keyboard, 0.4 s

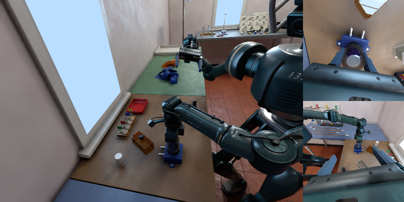R 161 298 750, -20 38 -90, -96 -25 11, 110. L 41 534 457, -1 100 0, 25 1 97, 53. Base. Camera 603, -6 54 84, 99 10 0

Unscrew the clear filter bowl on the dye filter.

L> i1 q47 x11
